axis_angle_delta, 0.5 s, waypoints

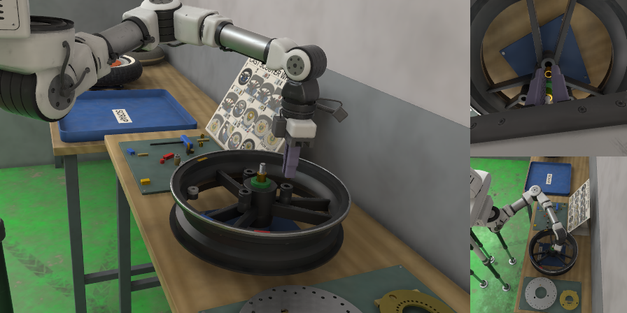R 708 -76 152, 0 0 -100, -23 -97 0, 11. Base. Camera 249 -801 541, 38 83 -40, 92 -38 8

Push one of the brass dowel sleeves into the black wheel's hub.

position: 0.0 0.0 -1.5; gripper: 0.0
base: 0.0 0.0 0.0
